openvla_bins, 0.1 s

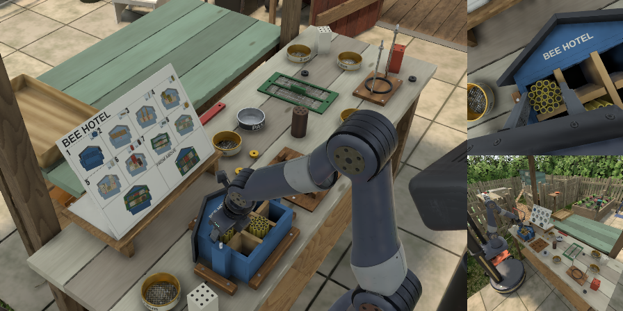R -26 189 1326, -25 53 81, 69 -49 53, 50. Base. Camera 1139, 0 -74 -67

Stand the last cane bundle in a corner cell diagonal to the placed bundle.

128 128 128 128 128 128 152 128 128 128
